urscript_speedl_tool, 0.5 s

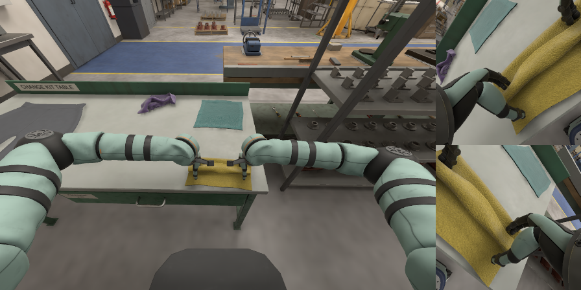R 101 516 308, 0 97 -26, 0 26 97, 60, tips 12 3 105, 18 75 105, 3 75 106. L -85 515 309, 0 97 -25, 0 -25 -97, 59, tips 12 -3 105, 18 -75 105, 3 -75 105. Base. Head 0 42. Camera 751, 0 76 65, 100 0 0

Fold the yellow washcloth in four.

speedl(in_tool([0.000, -0.014, 0.016, -0.34, 0.00, 0.00]), a=5) # right
rq_move(23) # right
set_thumb([-0.001, -0.013, 0.000]) # right
set_index([0.000, 0.011, 0.000]) # right
set_middle([0.000, 0.013, 0.000]) # right
speedl(in_tool([0.000, 0.002, 0.013, 0.36, 0.00, 0.00]), a=5) # left
rq_move(53) # left
set_thumb([0.000, 0.004, 0.000]) # left
set_index([0.000, -0.004, 0.000]) # left
set_middle([0.000, -0.004, 0.000]) # left
set_base([0.000, 0.000, 0.000])
set_head([0.00, 0.00])
